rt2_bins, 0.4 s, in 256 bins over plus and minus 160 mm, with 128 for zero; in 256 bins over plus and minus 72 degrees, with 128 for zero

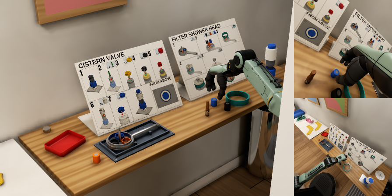R 570 -205 68, 16 -6 -98, 91 -38 17, 49, tips 20 22 149, 31 90 150, 8 91 150, -13 48 80. Base. Camera -368 1170 908, 62 -63 -46, -73 -69 -4

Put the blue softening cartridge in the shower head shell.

0 130 131 108 128 128 128 180 128 132 128 128 123 128 128 123 128 128 128 128 128 128 128
